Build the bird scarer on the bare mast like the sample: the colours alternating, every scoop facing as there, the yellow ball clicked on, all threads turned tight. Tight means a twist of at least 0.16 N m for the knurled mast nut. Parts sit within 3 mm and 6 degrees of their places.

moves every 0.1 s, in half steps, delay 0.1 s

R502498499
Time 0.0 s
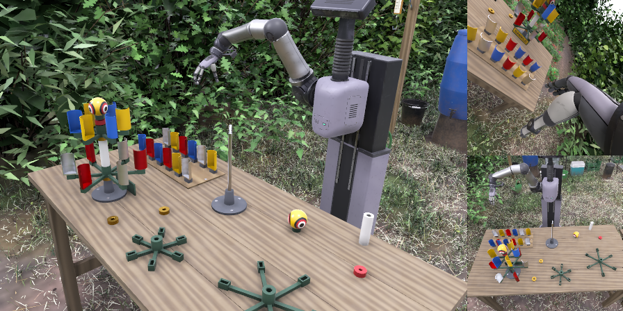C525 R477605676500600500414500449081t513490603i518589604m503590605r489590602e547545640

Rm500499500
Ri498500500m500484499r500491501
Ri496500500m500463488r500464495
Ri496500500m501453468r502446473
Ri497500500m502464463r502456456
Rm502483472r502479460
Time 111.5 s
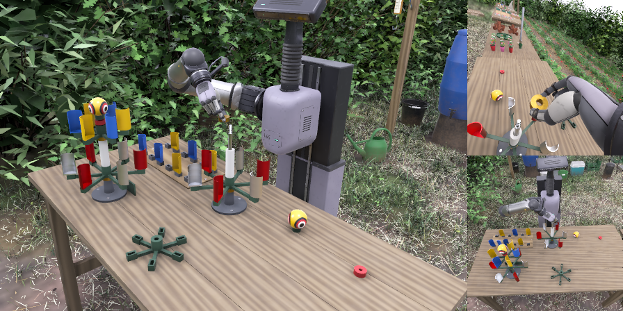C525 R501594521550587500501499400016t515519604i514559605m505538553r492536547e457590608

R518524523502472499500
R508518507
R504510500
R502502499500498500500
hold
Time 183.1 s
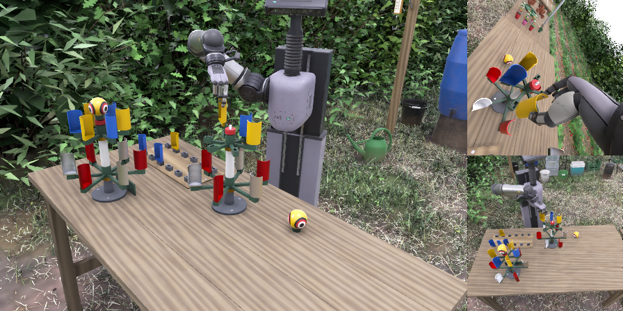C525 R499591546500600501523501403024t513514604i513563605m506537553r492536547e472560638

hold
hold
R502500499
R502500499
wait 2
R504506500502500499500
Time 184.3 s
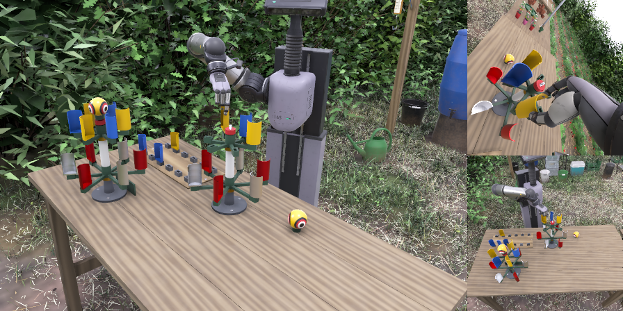C525 R500598545501600501523501403024t513514604i513563605m506537553r492536547e472561637

R510514502500512500500
R518504505500526500500
R529500506500542500500e529464504
R539498503500556500500e545450501
R545498501500566500500t502515497r500501500e553448490
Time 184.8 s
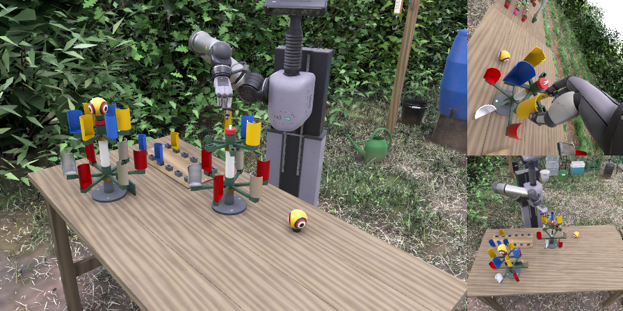C525 R503600545501600501506501400024t513514604i513563605m506537553r492536547e474558638

R547498495500574500500e562448477
R548498490498576501500e561458461
R547498486498578501500e570458451
R544500481498574501500e578460449
R539498479500568500500t501511498i501489498e584464448
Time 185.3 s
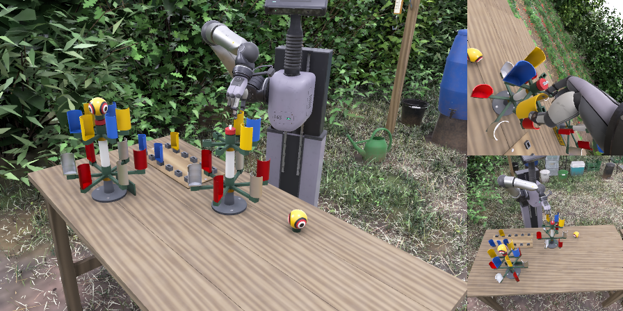C525 R512600544501600501453501412024t514514604i513563605m506537553r492536547e486548633

R532500480500558500500t500504500i500496500e576474455
R525498483500546500500t500499500i500501500e560484462
R514500489500530500500t500498500i500502500
Rt500497500i500503500
Rt500496500i500504500
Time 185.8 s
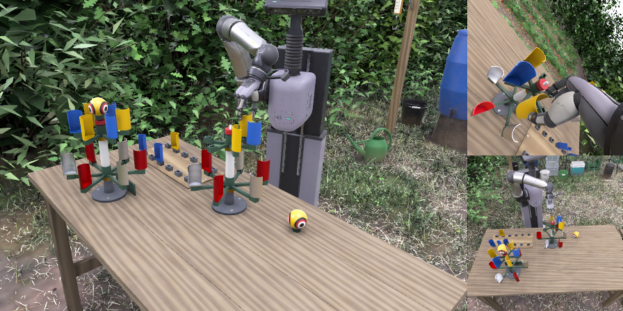C525 R518600540501600501425501434027t514512604i513565605m506537553r492536547e501543623

Rt500495500i500506500m500499504r500499504
Rt499496500i500505500m500500505r500497505
Rm500500505r500498506
R503496501m500500505r500499504
R503482501i500501500m500500505r500500503
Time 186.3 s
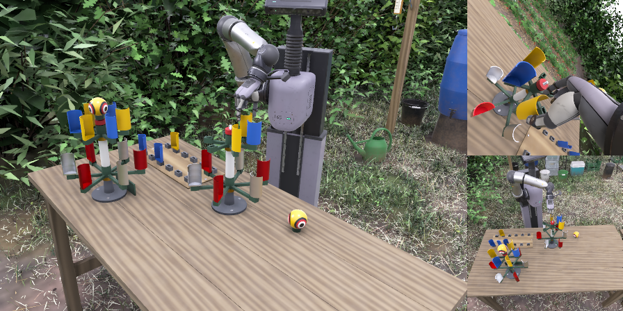C525 R518600540501600501424501435035t513507604i513571605m506537558r492534552e502543623

R501464502r500500502
R495458507500498500500r500500502
R481462516500492500500e475502527
R452484539500478500500e421524547
R423506562500464500500e369556570
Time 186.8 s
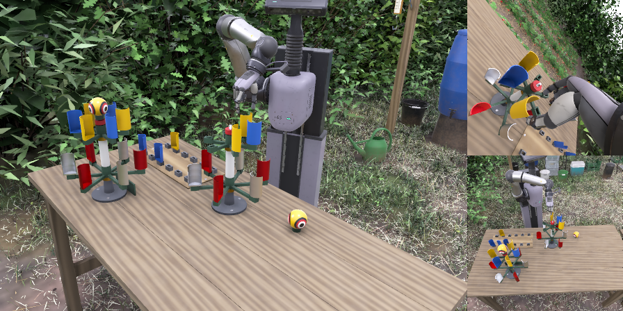C525 R516594542501600501426501433036t513506604i513572605m506537562r492534555e501542625

R399526580500450500500e337594590
R388538590498442501500e342622610
R384548591498438501500e359650617
R384552591500438500500e389664620
R383556590500440500500e421672616
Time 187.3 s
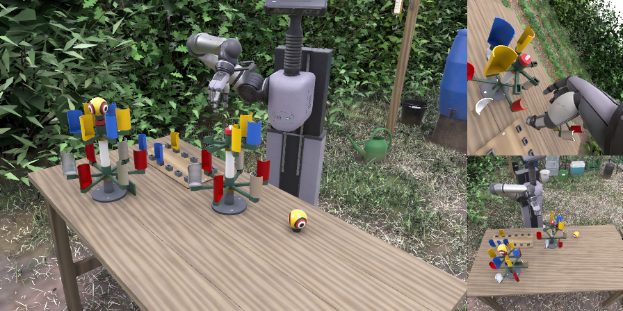C525 R494600559501600500458501409036t513506604i513572605m506537562r492534556e471562645

R383558588501440502500e453668609
R383562585501438502500
R383562583501438502500
R383564581501436502500
R383566579500436500500
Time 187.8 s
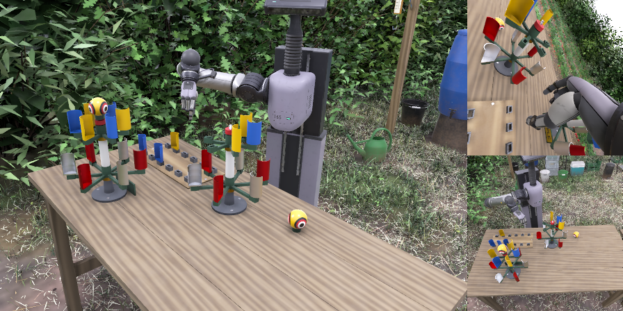C525 R468613578501600500502500400036t513506604i513572605m506537562r492534556e460597667

R384570578501436502500
R385576575501438502500
R390584571501438502500
R399590567501438502500
R421592552499444503500
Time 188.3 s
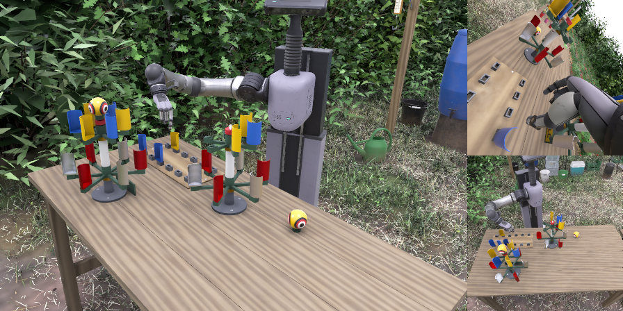C525 R443630594501600501547500412036t513506604i513572605m506537562r492534556e462611674

R445584538499454503500
R470566521499472503500
R485544510501486502500
R496524502
hold
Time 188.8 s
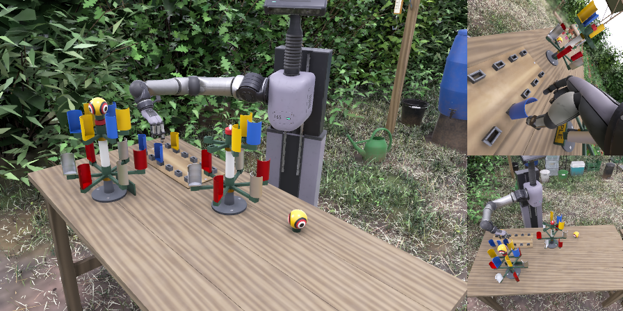C525 R433645601501600500568500426036t513506604i513572605m506537562r492534556e462610672

R502502499
hold
hold
R502508499
R502520499498500501500
R502532499
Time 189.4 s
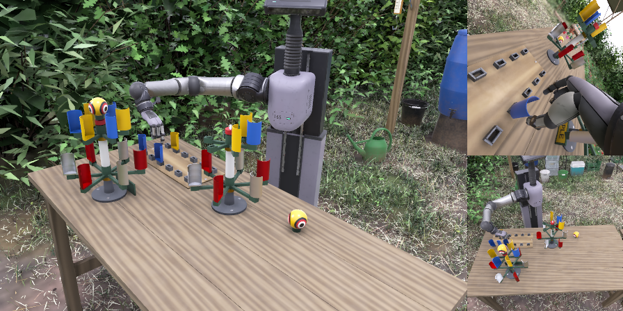C525 R433646601500600500568500426036t513506604i513572605m506537562r492534556e462609672

R502536499t500504500i500495500
R502530499t500505500
R502520499t500505500i500495500
R502510499t500505500i500495500
Rt500504500i500495500
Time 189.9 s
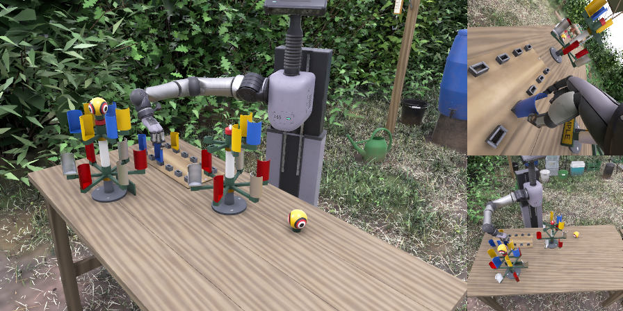C525 R433653601500600500568500426029t513511604i513567605m506537562r492534556e462611673

R502500499t500504500i500495500
Rt500502500i500498500
Rt500507499i501493499m500500499r500500499
R502496499t501513498i502488498m500500497r500500497
R502482499t501514498i502486498
R504464498t501515498i502485497m500500497
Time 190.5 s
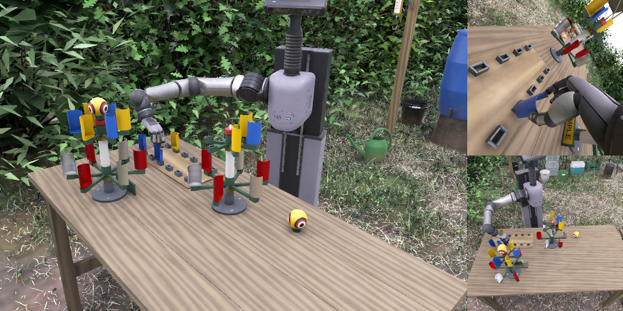C525 R433653601500600500568500426024t513514604i513564605m506537560r492534554e462611673

R514444491501504502500i501485497m500500497r500500498
R527430482501508502500r500500498
R548414466500514500500m500500497r500500498
R568402452500520500500
R584398439500522500500m500500498r500500498
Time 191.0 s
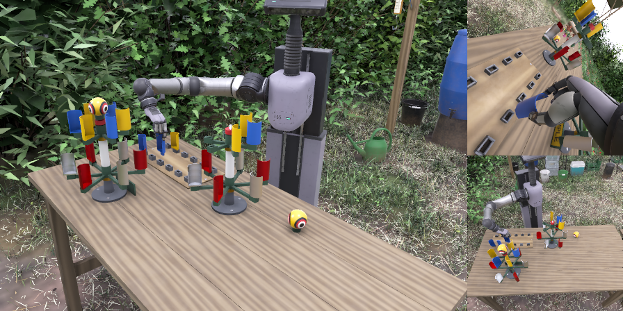C525 R438640597500600500564500423024t513514605i513563605m506537556r492534551e462610673

R590396434500524500500m500500498
R593400431499524498500
R596404427499524498500t501515497m500501498r500501498
R599410424499522498500
R599414421500522500500
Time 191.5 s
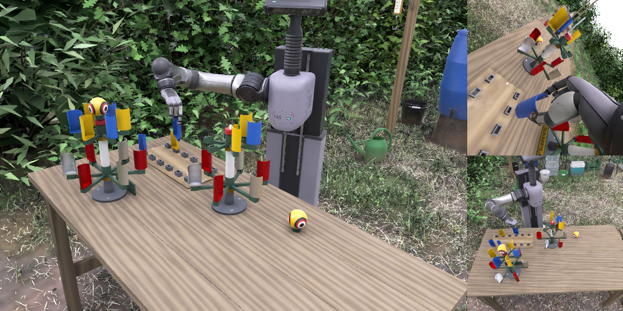C525 R457618583499600500549500413024t513514605i513563605m506538553r492535548e460602669

R600420418500524500500
R601424416499524498500r500501499
R602428413499524498500
R601432411497522499500
R602436408498522501500
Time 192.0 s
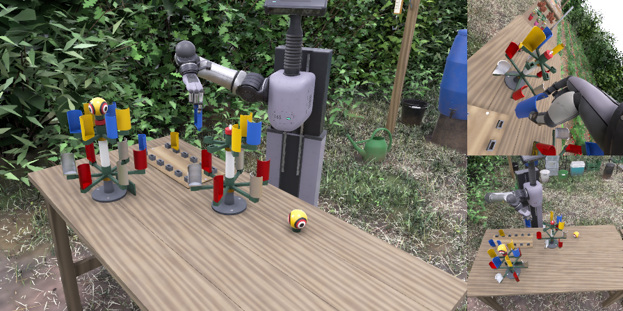C525 R478601565500600501533501406024t513514604i513563605m506538553r492536547e461582657

R601442409497522499500
R591458418
R577474434499508498500
R552494455
R530506474
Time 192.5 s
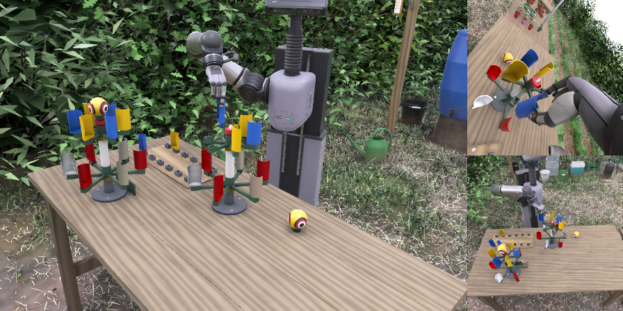C525 R498592547500600500522501402024t513514604i513563605m506538553r492536547e470562641

R514510489
hold
hold
hold
hold
R503506501
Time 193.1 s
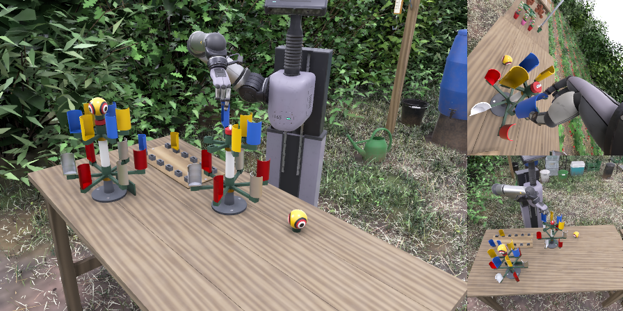C525 R500593545500600500522500402024t513514604i513563605m506538553r492536547e472561637

R503516501500498500500
R503526501
R502530499
R504528498e489514501
R504522500500502500500
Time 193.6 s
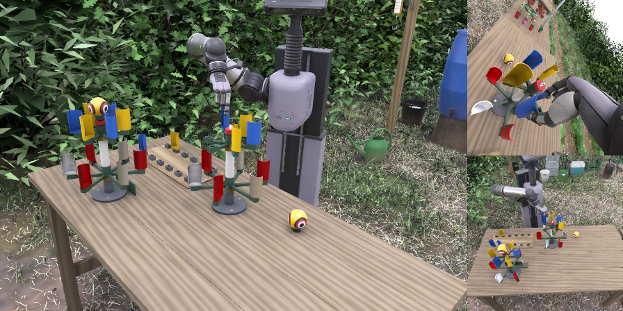C525 R500598545500600500523500403024t513514604i513563605m506538553r492536547e471562638

R510512502500512500500
R518504505500526500500
R529500504498542501500
R538498504498556501500
R545498501500566500500e561438493
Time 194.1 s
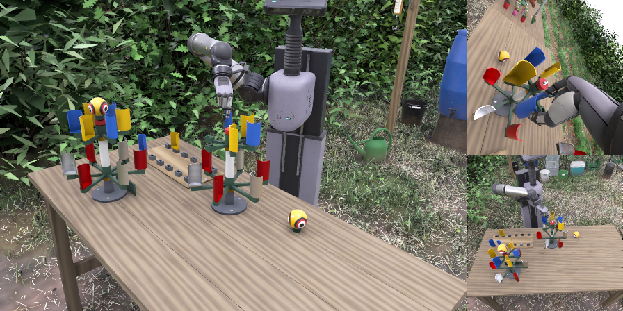C525 R503600545500600500506500400024t513514604i513563605m506538553r492536547e472560638

R547498497500572500500e562444477
R548498490500576500500e571448463
R547500486500576500500e572456452
R544498481497574499500e571466444
R540498481497568499500t501511498i501489498e571472444
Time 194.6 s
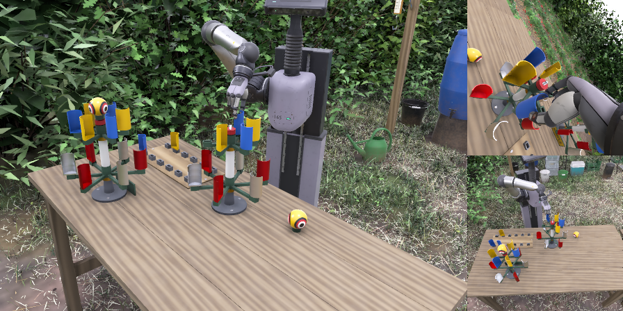C525 R513600544500600500454500411024t513514604i513563605m506538553r492536547e486548633

R532500480498558501500t500504500i500496500e565478451
R525500483500546500500t500499500i500501500
R516500488500528500500t500498500i500502500
Rt500497500i500503500
R502498499500504500500t500496500i500504500
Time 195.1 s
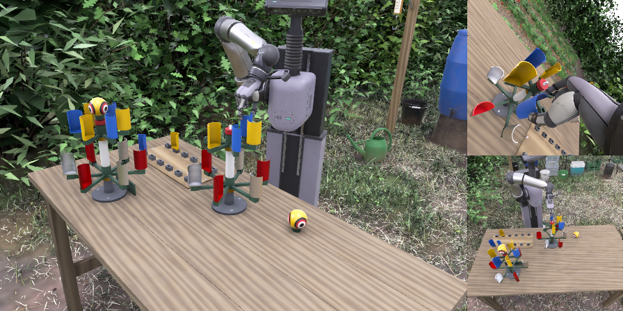C525 R518600540500600500426500433027t513512604i513565605m506538553r492536547e499543623

Rt500495500i500507500m500499504r500499504
Ri500505500m500500505r500498505
Rm500500505r500498506
Rm500500505r500499505
hold
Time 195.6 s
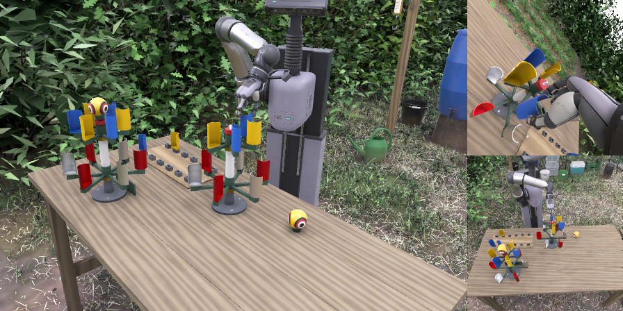C525 R518600540500600500425500434035t513507604i513572606m506538558r492534552e500543623

Rm500499504r500500502
Re480514492
Rr500500501e454532478
Re435550467
R500502500e432560460
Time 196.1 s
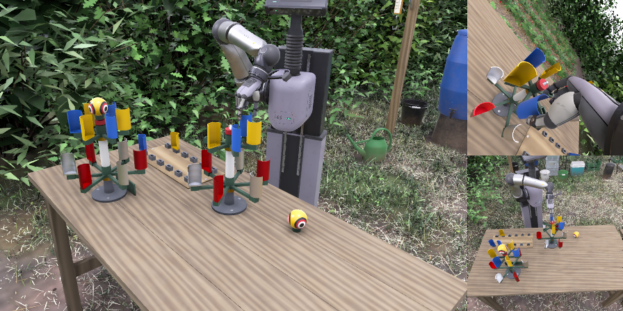C525 R518600541500600500425500434035t513506604i513572606m506537563r492534555e497545621

Re438566459
Re445570455
Re454574456
R502498499e460576455
Re467580454
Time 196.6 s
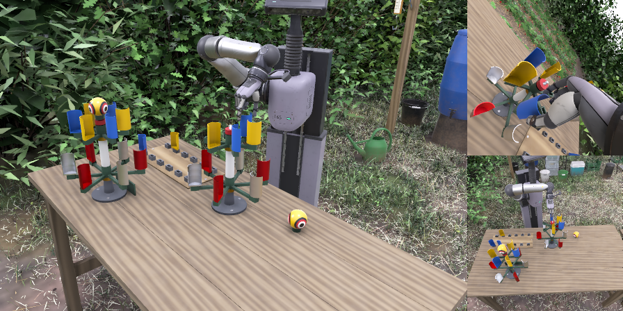C525 R518600541500600499425500434035t513506604i513572606m506537563r492534556e484559612

Re476568460
hold
hold
hold
hold
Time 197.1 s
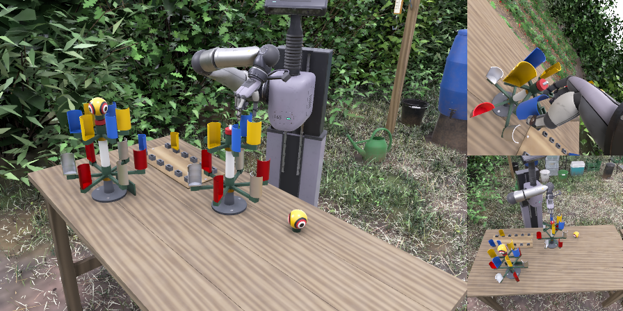C525 R518600540500600499425500434035t513506604i513572606m506537563r492534556e480571605

hold
R500482500
R499466503e511470514
R492458511e507460528
R482464522e497460544
R454482547e474468575
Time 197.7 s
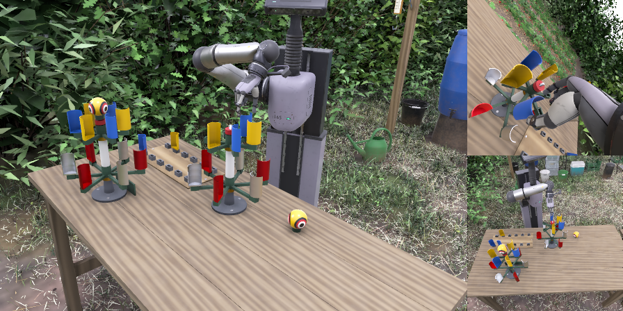C525 R518596541500600500425500434035t513506604i513572606m506537563r492534556e481567607

R427500573500498500500e451480606
R404516595502482499500e425514634
R394524607502464499500e409556648
R390530609502448499500e412594658
R392532608500440500500e427620662
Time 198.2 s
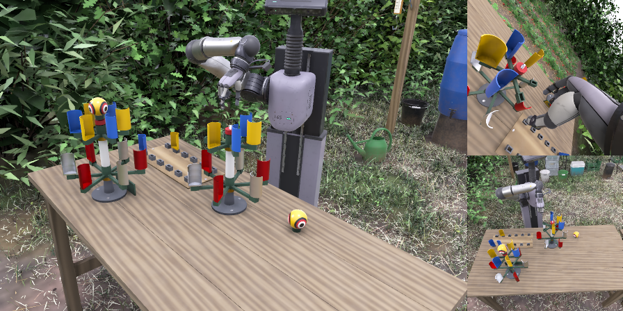C525 R502596556500600500431500427035t513506604i513572606m506537563r492534556e469567630

R396536610500438500500
R398540611501436502500
R402544614501436502500
R404548615501436502500
R410552617501436502500
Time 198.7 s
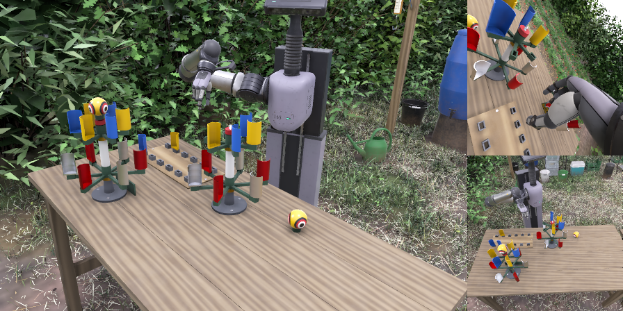C525 R479604580501600500471500404035t513506604i513572606m506537563r492534556e459594664

R413556620501436502500
R421560621501436502500e554588580
R423566621501436502500
R427570620501436502500
R432576617501436502500
